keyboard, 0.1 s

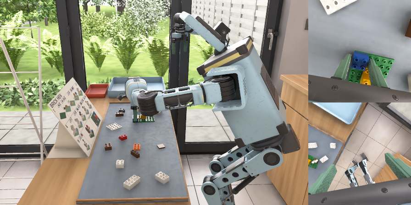R 170 335 1807, 0 100 0, 71 0 71, 110. L -110 651 1428, 1 100 -1, -7 1 100, 39. Base. Camera 1446, 0 36 93, 100 0 0

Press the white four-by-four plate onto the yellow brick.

L> r11
